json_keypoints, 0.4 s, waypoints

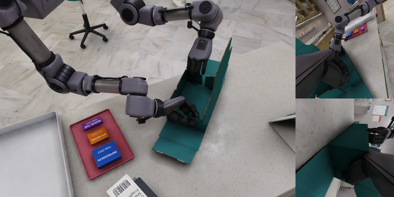R 616 -177 800, 85 -19 -48, 21 98 -1, 0, tips 12 40 124, 21 52 125, 5 52 125, -11 51 121, -29 49 110. L 572 41 848, -1 -10 -99, 17 98 -10, 9, tips 15 -35 123, 22 -59 125, 5 -58 124, -12 -57 122, -30 -58 109. Base. Camera 650 -668 1487, -25 61 -75, 95 31 -6
{"right": {"points": [513.5, -154.4, 858.3, 614.0, -186.9, 800.5, 618.2, -167.3, 800.2], "thumb": [12.0, 39.8, 123.5], "index": [20.9, 52.2, 125.1], "middle": [5.0, 52.1, 125.0], "ring": [-11.1, 51.3, 121.3], "little": [-28.5, 49.2, 109.6]}, "left": {"points": [573.1, 53.8, 967.1, 574.7, 55.2, 846.3, 569.8, 27.2, 849.2], "thumb": [15.3, -35.2, 123.4], "index": [21.5, -59.1, 125.4], "middle": [5.0, -58.5, 124.4], "ring": [-11.7, -57.0, 121.8], "little": [-30.4, -58.0, 108.8]}, "base": [0.0, 0.0, 0.000]}

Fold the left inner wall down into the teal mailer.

{"right": {"points": [508.0, -155.1, 848.8, 610.5, -186.4, 794.0, 614.4, -166.8, 793.8], "thumb": [18.3, 69.2, 109.4], "index": [20.0, 36.5, 117.1], "middle": [5.0, 43.7, 120.6], "ring": [-11.1, 47.3, 119.4], "little": [-28.7, 49.1, 109.6]}, "left": {"points": [583.5, 99.4, 987.2, 589.7, 111.5, 865.7, 587.0, 65.7, 869.8], "thumb": [15.3, -25.2, 123.9], "index": [22.6, -69.1, 125.5], "middle": [5.0, -68.5, 125.2], "ring": [-12.9, -68.9, 121.9], "little": [-32.9, -69.4, 109.8]}, "base": [0.1, 0.1, 0.000]}
